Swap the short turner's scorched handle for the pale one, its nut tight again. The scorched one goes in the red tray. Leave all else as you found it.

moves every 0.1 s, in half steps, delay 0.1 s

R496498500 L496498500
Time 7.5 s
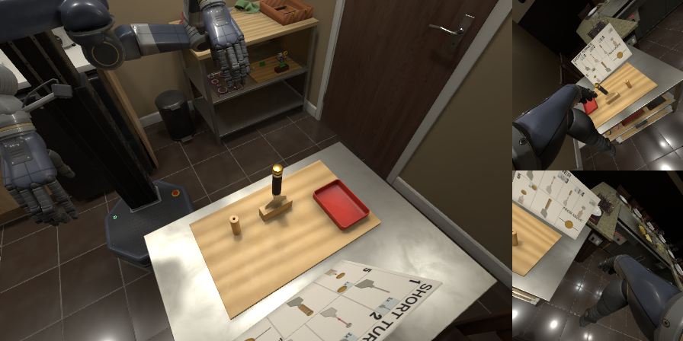C552 R397606321500600500544500410096t515488623i521606624m504606625r487607622l472604602e311553315 L474584398500600500455500590096t515512623i521394624m504394625r487393622l472396602e446589471

R496494500 L496492500
R496480500e502482500 L496478502e502480498
R498462502e502464500 L496462502e500464500
R498454502e502456500 L496454502e500456500
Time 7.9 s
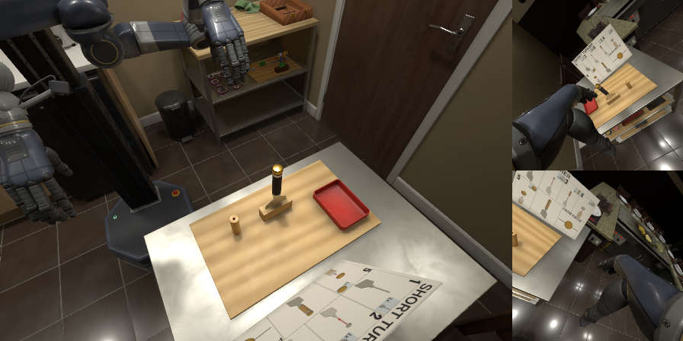C552 R397601321500600500544500410096t515488623i521606624m504606625r487607622l472604602e311549315 L474580398500600500455500590096t515512623i521394624m504394625r487393622l472396602e446585471

R496456502e502458500 L496456500e500458498
R496464500e502464500 L498464500e500466500
R496482500e502480500 L498482500
hold
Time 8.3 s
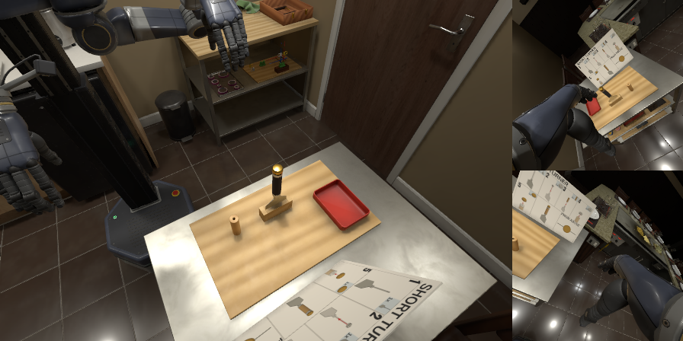C552 R397594321500600500544500410096t515488623i521606624m504606625r487607622l472604602e311541315 L474573398500600500455500590096t515512623i521394624m504394625r487393622l472396602e446578471

hold
hold
hold
B500501500
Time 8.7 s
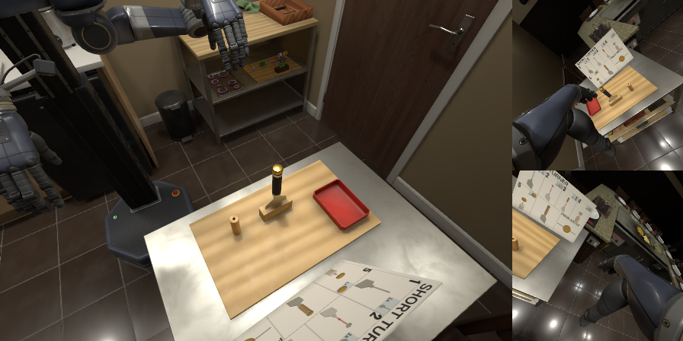C552 R397594321500600500544500410096t515488623i521606624m504606625r487607622l472604602e311541315 L474573398500600500455500590096t515512623i521394624m504394625r487393622l472396602e446578471

B501506501
B503514501
B505523502
L506502503 B507531503
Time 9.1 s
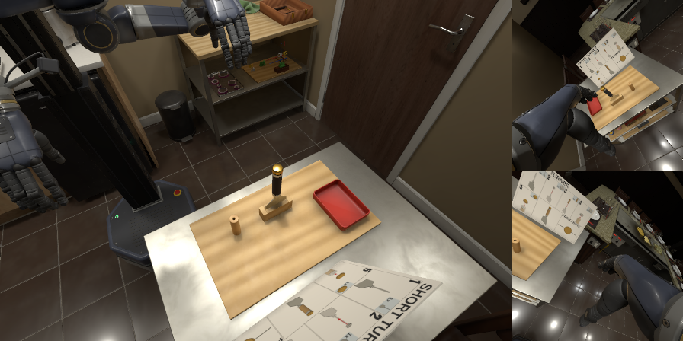C552 R401594322501600500545500411096t515488623i521606624m504606625r487607622l472604602e317541317 L478572399500600500455500589096t515512623i521394624m504394625r487393622l472396602e451578473

B508538504
B509545505
B511550506
B512554506
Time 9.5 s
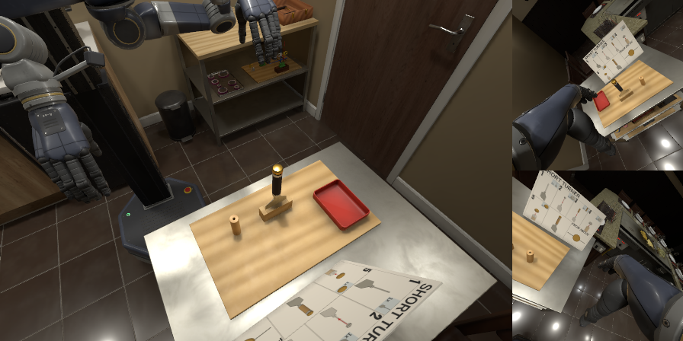C552 R423594329500600500546500411096t515488623i521606624m504606625r487607622l472604602e337541321 L499573407500600500454500589096t515512623i521394624m504394625r487393622l472396602e469578479

B512557506
B512560506
R498498502 B512560506
B512559506
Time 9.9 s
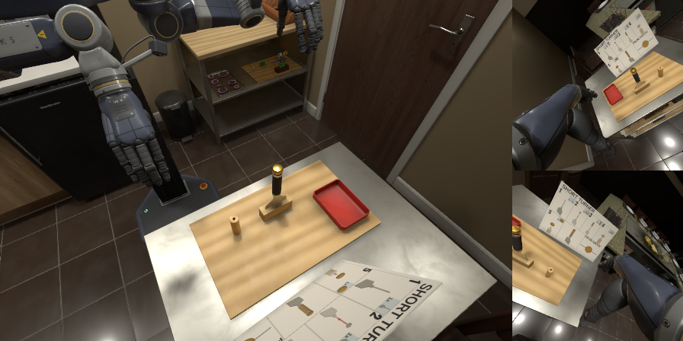C552 R450594337500600500548500412096t515488623i521606624m504606625r487607622l472604602e365541328 L525573417500600500452500588096t515512623i521394624m504394625r487393622l472396602e494578489

B512556506
B511553506
B510548505
B509542504
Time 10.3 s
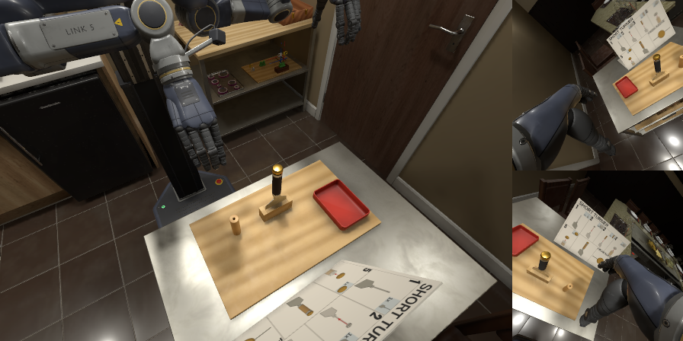C552 R475594346500600500549500413096t515488623i521606624m504606625r487607622l472604602e389541335 L548573426499600500451500587096t515512623i521394624m504394625r487393622l472396602e516577498

B508535504
B506527503
B504519502
B502511501
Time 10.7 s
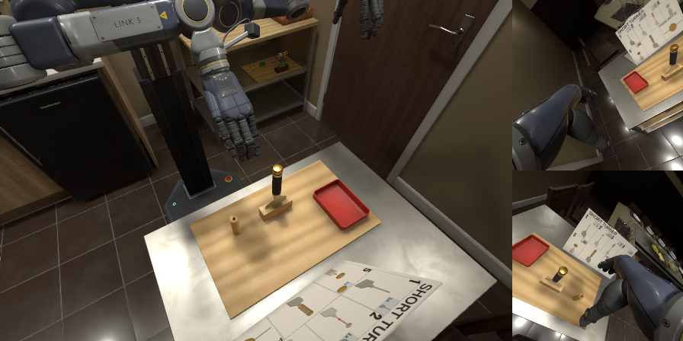C552 R488594350500600500550500413096t515488623i521606624m504606625r487607622l472604602e402541339 L561573432499600500450500587096t515512623i521394624m504394625r487393622l472396602e527577503

hold
hold
hold
hold
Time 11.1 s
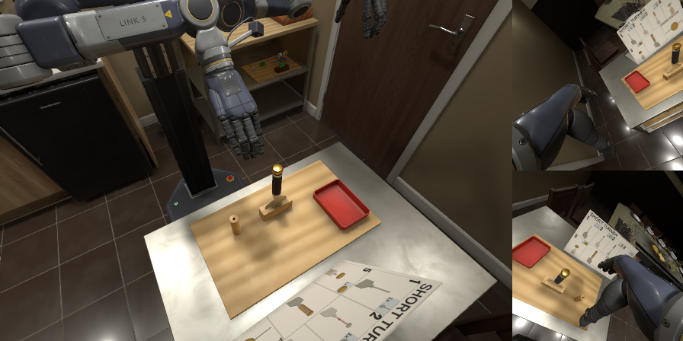C552 R488594350500600500550500413096t515488623i521606624m504606625r487607622l472604602e403541339 L560572432500600500450500587096t515512623i521394624m504394625r487393622l472396602e528577503

hold
hold
hold
hold
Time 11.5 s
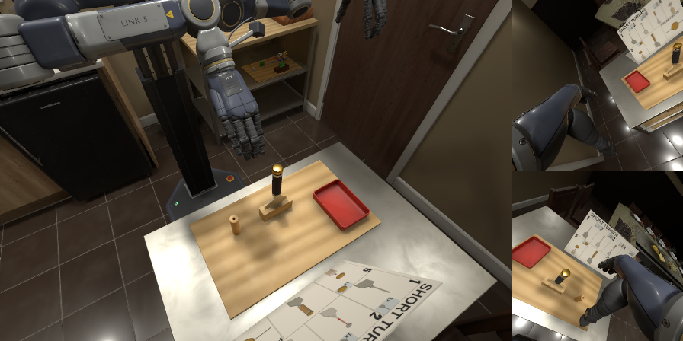C552 R489594351500600500550500413096t515488623i521606624m504606625r487607622l472604602e404541339 L561573432499600500450500586096t515512623i521394624m504394625r487393622l472396602e528578503

hold
hold
hold
Li501500500r500507501l500501501
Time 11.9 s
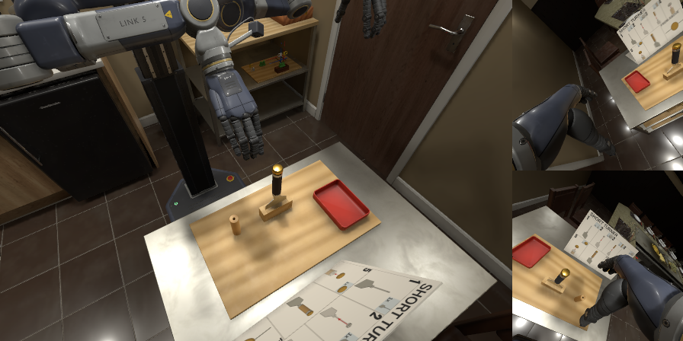C552 R489594350500600500550500413096t515488623i521606624m504606625r487607622l472604602e404541339 L561573432500600500450500587096t515512623i521394624m504394625r487393622l472396602e528578503

Li502500500m501500500r500533498l502518507
Lm502500500r502561474l505549500
Li502500500r502554453l507562474
Lr504530452l505543454
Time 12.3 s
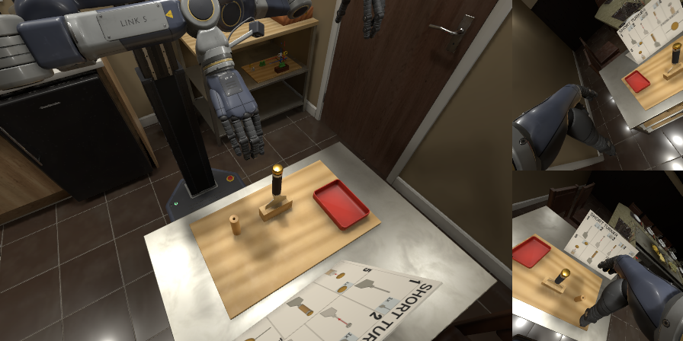C552 R489594350500600500550500413096t515488623i521606624m504606625r487607622l472604602e404541339 L561573432500600500450500586096t515512623i523394624m506394625r489454597l475446601e528578503

Lr502505472l503514462
Lr500501489l501500480
Lr500500495
Ll501500496
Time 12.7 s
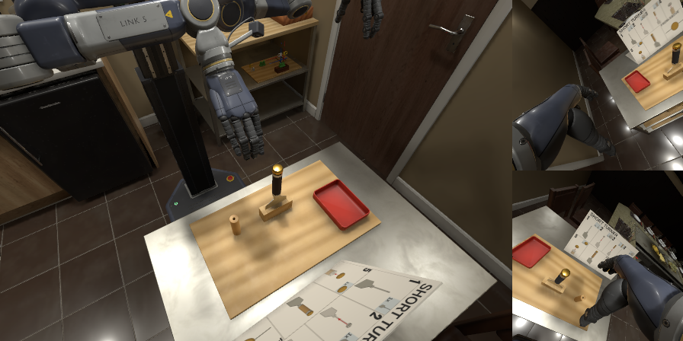C552 R489594350500600500550500413096t515488623i521606624m504606625r487607622l472604602e404541339 L561573432500600500450500586096t515512623i524395624m506394625r490460568l479461561e528578503

Ri501500500r500494501l500499500
Ri502500500m501500500r500467498l502482507
Rm502500500r502439474l505451500
Ri502500500m502500500r502445453l507438474
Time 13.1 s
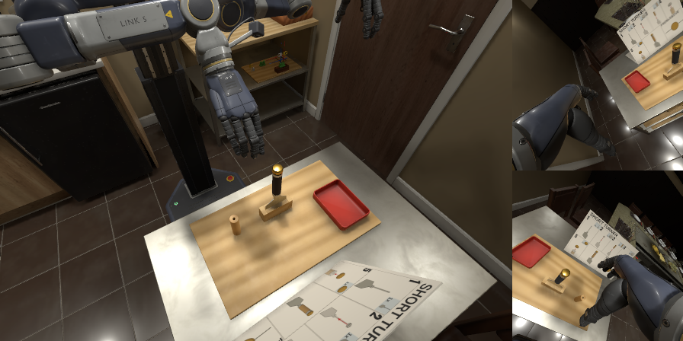C552 R489594350500600500550500413096t515488623i523605624m505606625r486569617l473582609e404541339 L561573432500600500450500586096t515512623i524395624m506394625r490460566l479461559e528578503

Rr504470452l505457455
Rr502495472l503486462
Rr500499491l501500480
Rr500500495
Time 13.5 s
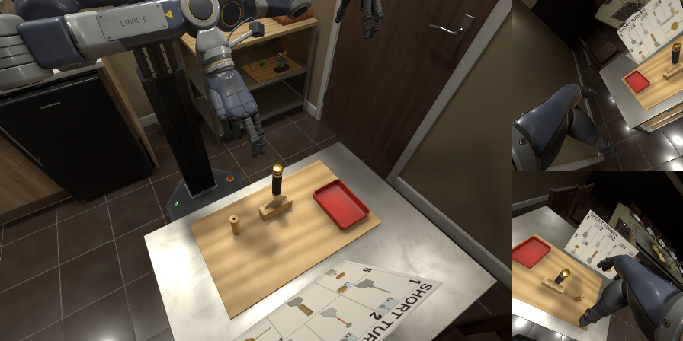C552 R489594350500600500550500413096t515488623i524605624m506606625r490541570l478539563e404541339 L561573432500600500450500586096t515512623i524395624m506394625r490460566l479461559e528578503

R496502500500498498500t500507501i500490501m500492500l501500496 L494500497500502500500t500493501i500511501m500508500
R494508499498494496500t500512501i500485501m500488500 L489504489500506500500t500488501i500515501m500512500
R490520497495486492500t500512501i500487500m500488500 L481510476500516500500t500488501i500513500m500512500
R485534496493476489500t500513500i500489500m500488500 L469518457500526500500t500487500i500511500m500512500
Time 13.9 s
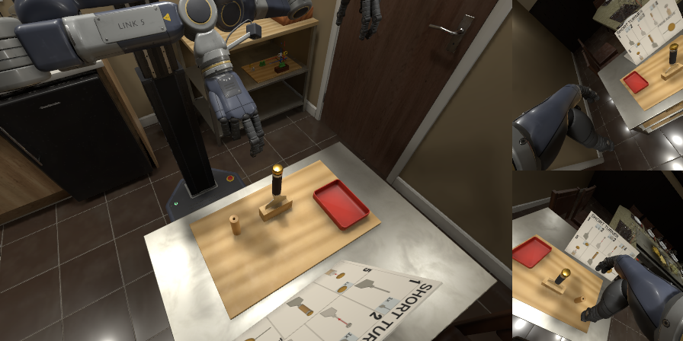C552 R488596350503600498555497416080t515499624i524591625m506595625r490540567l479539560e401542338 L559574429499600500455500589079t515501624i524409625m506405625r490460566l479461559e529579502

R481548494492466483500t500512500i500488500m500488500 L457526440500538500500t500488500i500512500m500512500
R477558490489458477500t500513500i500488500m500488500e422544470 L450534425500548500500t500487500i500511500m500512500e522524459
R475564491487452473500t500511500i500495500m500489500e411554473 L445538417500554500500t500490500i500505500m500510500
R475568493487450473500t500504500i500496500m500495500e405572478 L443538416500558498500t500496500i500503500m500505500
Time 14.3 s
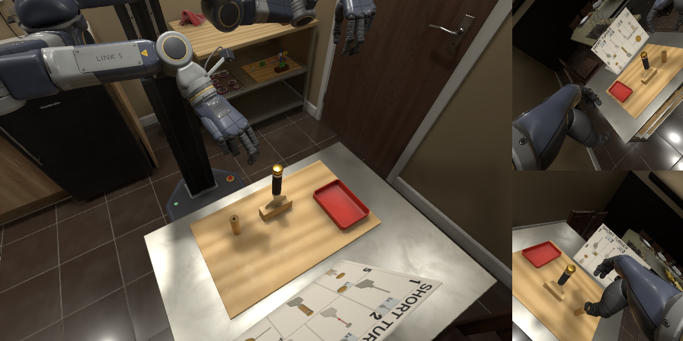C552 R485608348520598493575481437051t515513624i524578625m506581625r490540566l479539559e385552332 L550581414499600501488499599052t515487624i524421625m506419625r490460566l479461559e534583492

R475568493487448473500t500503500m500496500e404582488 L443538416498560500500t500497500m500503500
R475568493487448473500t500502500e401588499 L443538416498562500500t500492499i499506499m500505499r500500499
R475566493487450473500t501517497i499491499m500491498r500500498l500500498 L443538416498564500500t500499500i500501500m500501500r500500499
R477562490489456475500t500503500i500498500m500498500r500500499l500499500 L443538418500564500500i500499500r499500500
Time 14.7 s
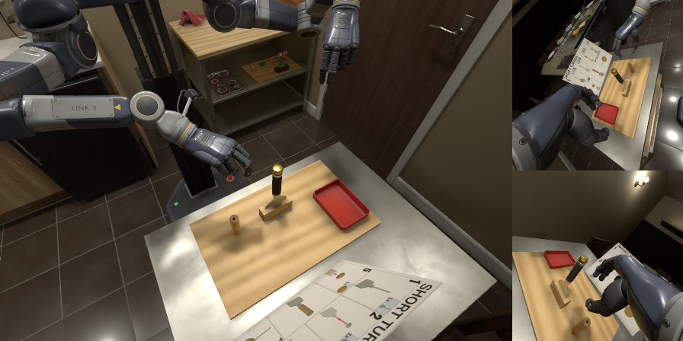C552 R481623346540591496587460472040t515520624i524575625m506575625r490540566l479539559e364570331 L537590395500600500535500594041t515481624i523425625m506424625r490460566l479461559e539588476

R481556490490460479500t500498500i500502500m500501500l500500501 L443538418500564500500r500500501
R483550492490466481500r500500501l500500501 L443540416498564500500t500501500e510500404
R485540494492472485500 L445538415498562500500
R487532495495478489500 L445538417498560500500
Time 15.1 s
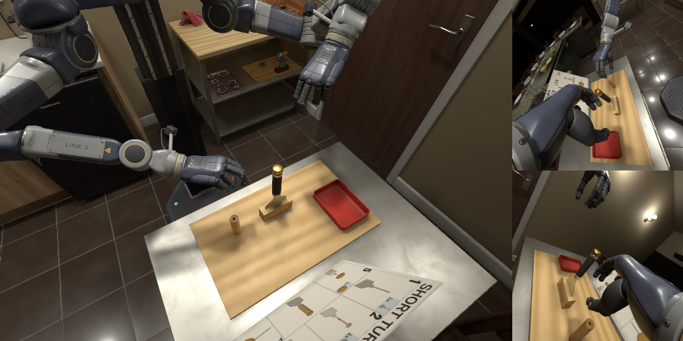C552 R478634345553585501585447498043t515518624i524576625m506576625r490540566l479539560e355581335 L525599376500600500574500567046t515484624i524423625m506423625r490460566l479461559e541588455

R490524497497482490500 L445538419498558498500
R494516499497488494500 L447536423500554498500
R496506498 L452530431500548500500e478482406
R498502502500498498500 L459526440498540500500
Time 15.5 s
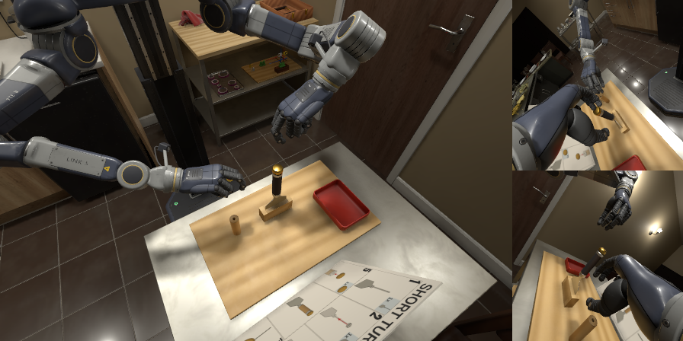C552 R477638344557582505582443507044t515518624i524576625m506576625r490540566l479539560e354583335 L514607359500600501595500531046t515484624i524423625m506422625r490460566l479461559e538586433

R498500504 L467522453498530500500
R498498502500500500500 L474516465498522498500
L481510474498516498500
L486508483500512500500
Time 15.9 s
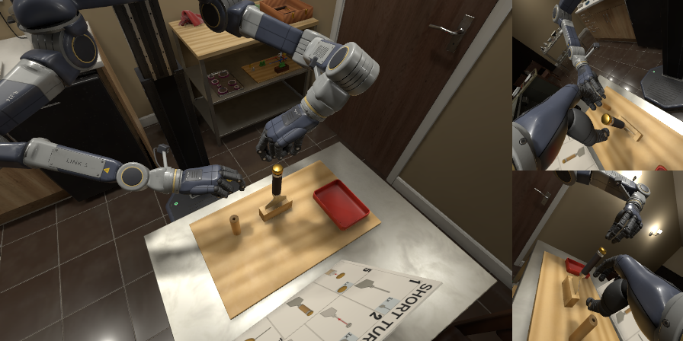C552 R477638344557582505581442508044t515518624i524576625m506576625r490540566l479539560e354584336 L508611350500600500599500513046t515484624i524423625m506422625r490460566l479461559e533584421

L491506491500508500500
hold
hold
hold
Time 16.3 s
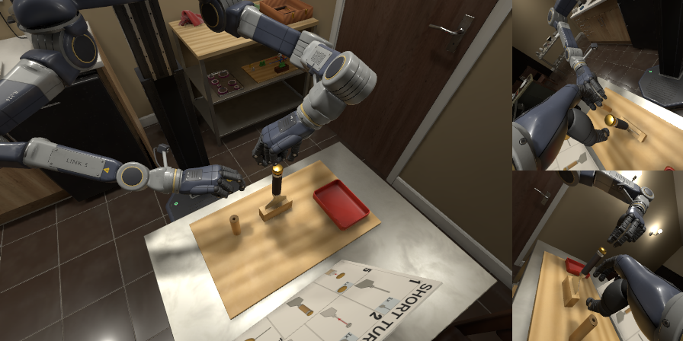C552 R477638344557582505581442507044t515518624i524576625m506576625r490540566l479539560e354584336 L507612348500600500600500509046t515484624i524423625m506422625r490460566l479461559e532584419

hold
hold
R498498502 L498498504
R498498504
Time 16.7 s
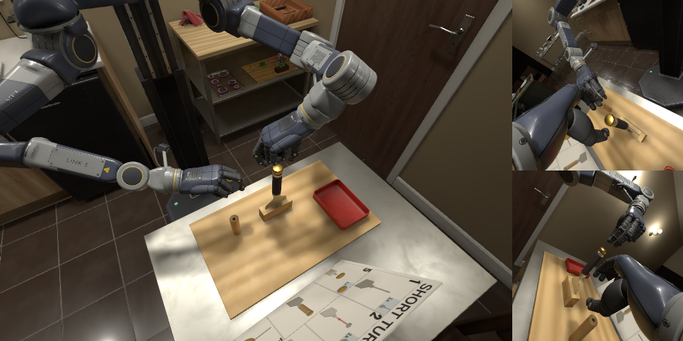C552 R477638344557582505581442507044t515518624i524576625m506576625r490540566l479539560e354583336 L507612348500600500600500509046t515484624i524423625m506422625r490460566l479461559e532584419

hold
hold
hold
L498506502t500499500m500501500
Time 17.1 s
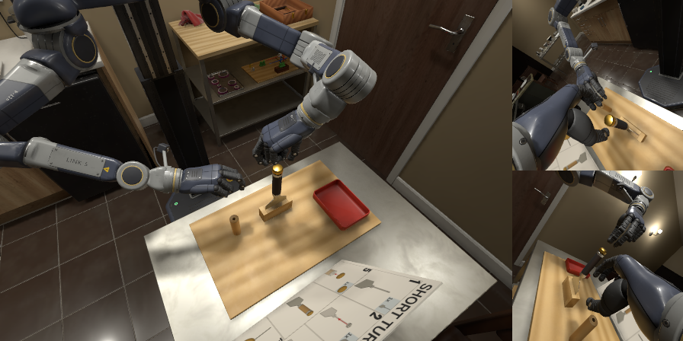C552 R477637344557582505581443507044t515518624i524576625m506576625r490540566l479539560e354584336 L507612349500600500600500509046t515484624i524423625m506422625r490460566l479461559e532584419

L498514504t501484497i499508499m500508498r500500498l500500499
L500524504t500497500i500503500m500503500r500500499l500500501
L500530504t501484497i499508499m500508498r500500499l500500499
L498530504t499505502i501499501m500499501r500500501l500500501
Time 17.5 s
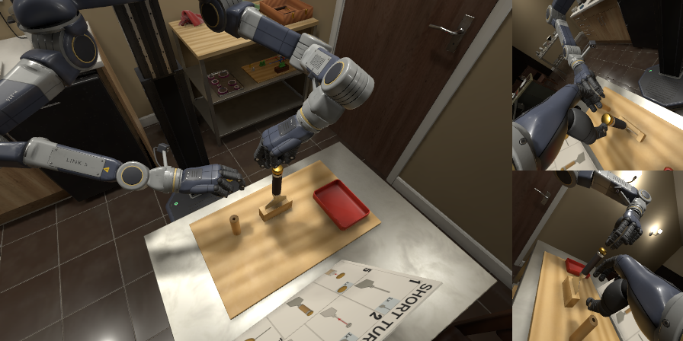C552 R477637344557582505581442507044t515518624i524576625m506576625r490540566l479539560e354584336 L508617349500600500600500509032t515475623i523428625m506428625r490460565l479461559e532587420

L498526504t500505501e500508504
L498516502
L500508502i500499500
L498504502t500501500
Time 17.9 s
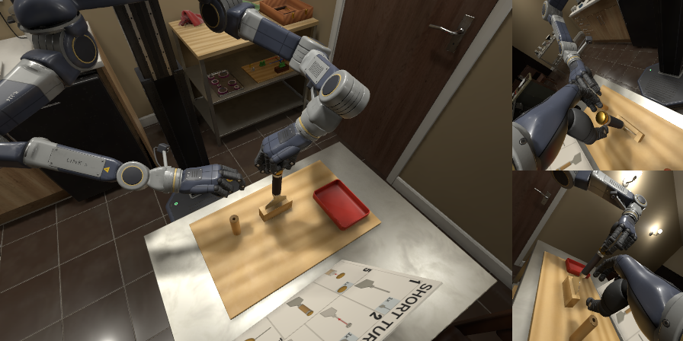C552 R477637344557582505581443507044t515518624i524576625m506576625r490540566l479539560e354584336 L508621349500600500600500509038t515479624i524427626m506427625r490460566l479461560e532588421

hold
hold
hold
Lt500495500i500506500m500505500
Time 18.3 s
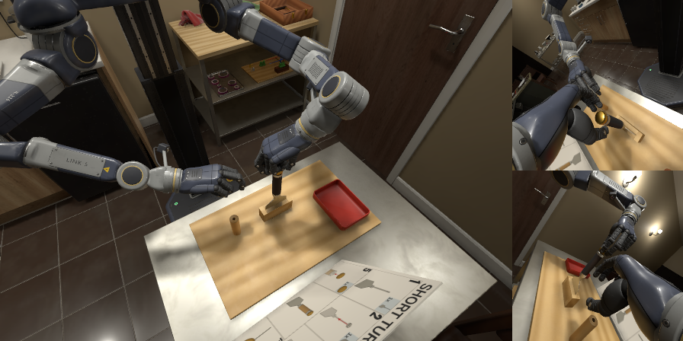C552 R477637344557582505581442507044t515518624i524576625m506576625r490540566l479539560e354584336 L507621349500600500600500509038t515480624i524427626m506427625r490460566l479461560e532588421

hold
Lt500495500i500506500m500505500
Lt500496500i500506500m500505500
Lt500496500i500506500m500505500
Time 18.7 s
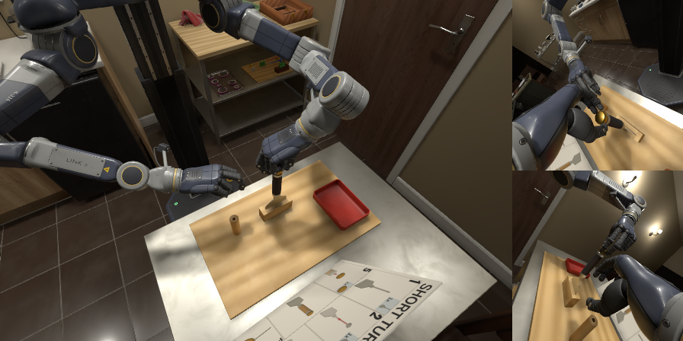C552 R477637344557582505581443507044t515518624i524576625m506576625r490540566l479539560e354584336 L507621349500600500600500509026t515474624i524434626m506433625r490460566l479461560e532588421

Lt500496500i500506500m500505500
Lt500499500i500502500m500501500
Lt500492498i499504498m500502498r500500499l500500499
Lt501486496i499507497m500505497r500500497l501500497
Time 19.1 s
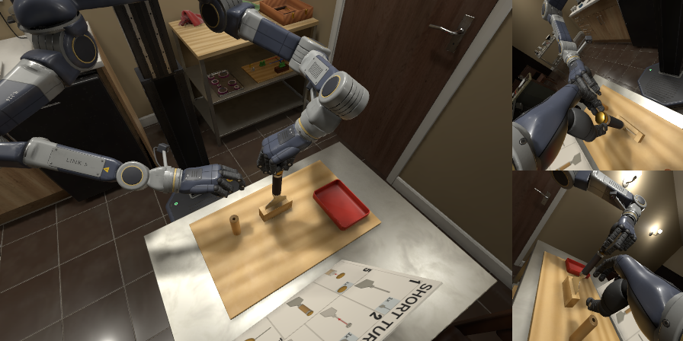C552 R477637344557582505581442507044t515518624i524576625m506576625r490540566l479539560e354584336 L507621349500600500600500509023t515473625i524436626m506435625r490460566l478461560e532588421

Lt501482495i498509497m500508497
L500498502500488500500r500500497l501499497
L498498502500466500500i498510497r500500497l501500497
L498498504498440500500t502483495r500500497
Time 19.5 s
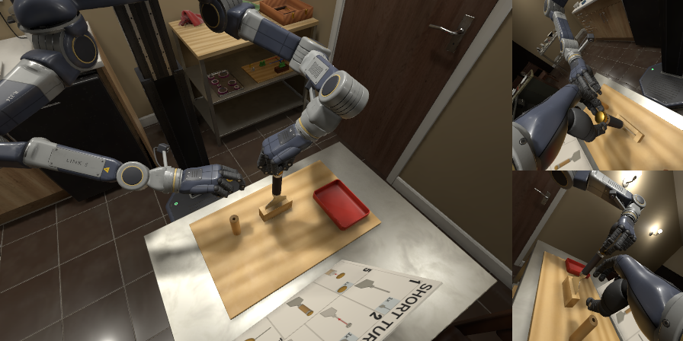C552 R477638344557582505581442507044t515518624i524576625m506576625r490540566l479539560e354584336 L508622349500600500598500521020t514472624i524437625m506436625r490460562l479460556e533590424

L498498504498414500500t504483495m500508497r500500497l500500498e518534571
R500498502 L500498502500398502500
L500498502500392502500r500499497l500500498
L498498502500394500500
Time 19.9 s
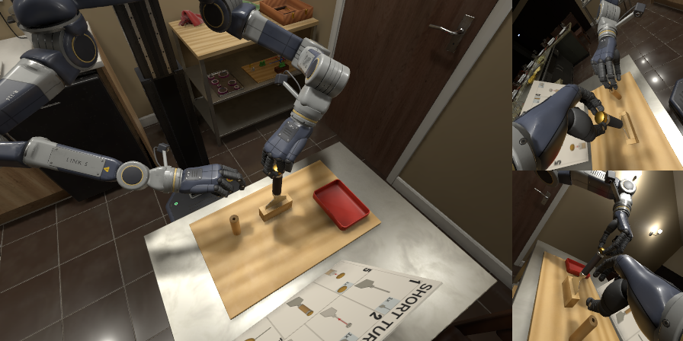C552 R477637344557582505581443508044t515518624i524576625m506576625r490540566l479539560e354583336 L508621349500600500560500580020t514472624i524437625m506436625r490460559l479460554e535598439

L496500502500396500500l500499498e490532523
L496500500498396500500
L498498500500396500500r499499499
L500498502500396500500
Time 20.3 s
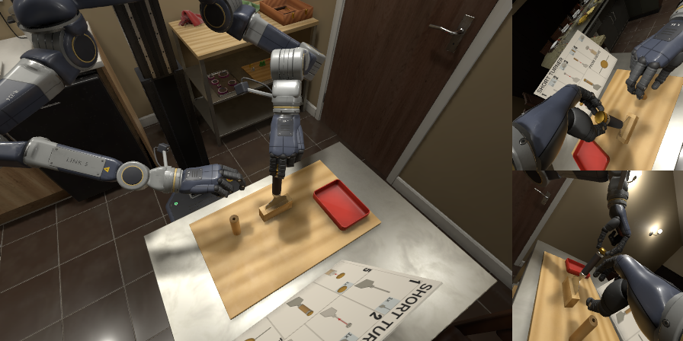C552 R477637344557582505581443507044t515518624i524576625m506576625r490540566l479539560e354583335 L507621349500600500486500599020t515472624i524437625m506436625r490459557l479459552e533602441

L500498502500394500500l500499499
L498498502502392500500r500499499e479478416
L498498500502392500500
L498498500502398500500e464474409
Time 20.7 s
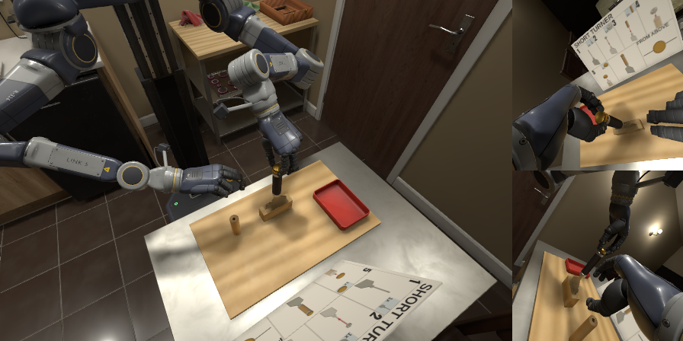C552 R477637344557582505582443507044t515518624i524576625m506576625r490540566l479539560e354583335 L508621349499600499420500559020t515472624i524437625m506436625r490458556l478458551e528600425

L496498502502412500500e488426425
L498498502502424500500e510372441
L502500504502424500500e500354444
L500500504502410500500e476366442
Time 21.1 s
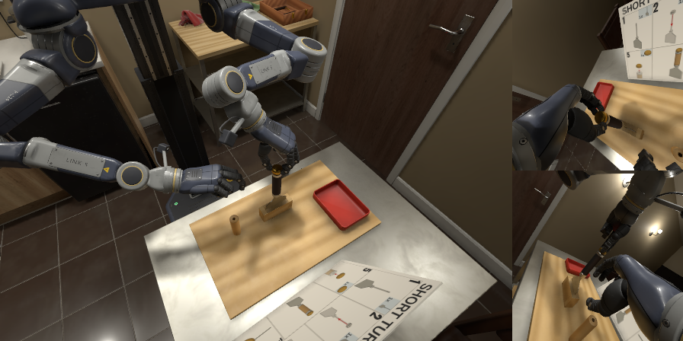C552 R477637344557582505581443507044t515518624i524576625m506576625r490540566l479539560e354584335 L507622349500600499400500502020t515472624i524437625m506436625r490458556l478458551e527578411

Re502500500 L500498502502396500500e451386439
L500496502500392502500e442412444
L498496502500398502500e445438460
L498496502500420502500e454460469
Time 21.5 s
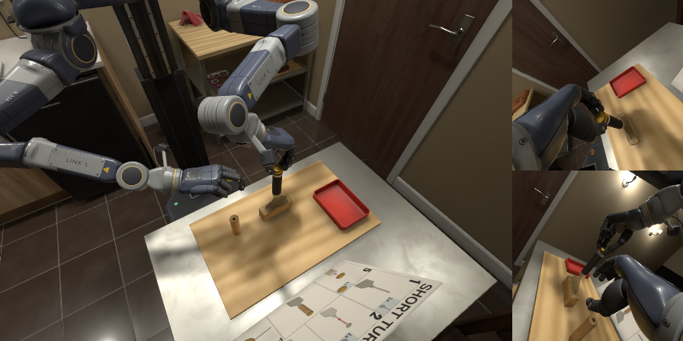C552 R477638344557582505581442507044t515518624i524576625m506576625r490540566l479539560e354584335 L507622349500600500428500431020t515472624i524437625m506436625r490458556l478458551e516558400

L498496504500446500500e468476479
L498498504500474500500t504483495r500499500
hold
hold
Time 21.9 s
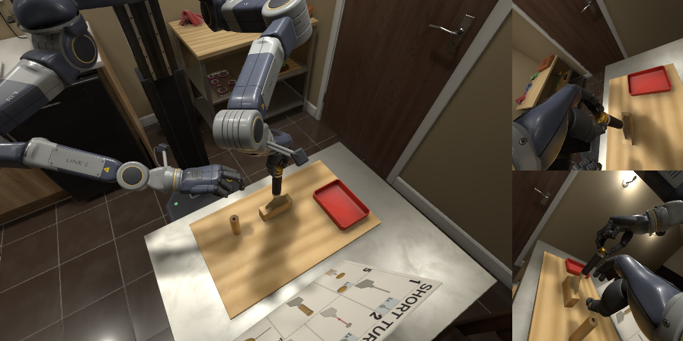C552 R477637344557582505581442507044t515518624i524576625m506576625r490540566l479539560e354584336 L507621349500600500447500415020t516472624i524437625m506436625r490457556l478458551e512555397

L500498504500500500500
Lt502489497i499506498m500505498
Lt500497500i500502500m500501500e496496498
L500498504500502500500t500501500i500499500m500499500
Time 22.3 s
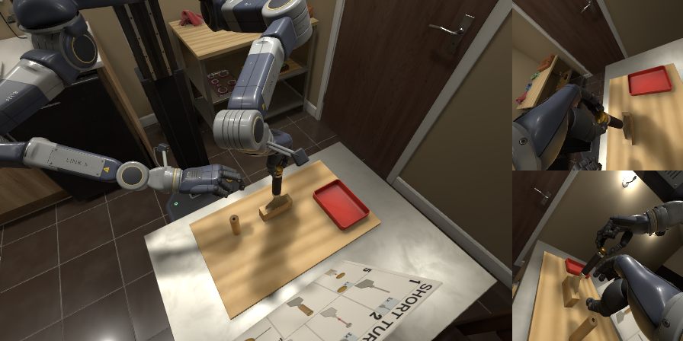C552 R477637344557582505581442507044t515518624i524576625m506576625r490540566l479539560e354584336 L508621349500600500447500415021t516472624i524436626m506436625r490457556l478458551e512554398

L498498502500504500500t500502500i500498500m500497500e494490501
L498498502500512500500t500503500i500497500m500496500e492480501
L498498502500530500500t500505500i500493500m500495500r500501501l500500501e493464507
L500498504500552500500t500505500i499493500m500494500r500502503l500502504
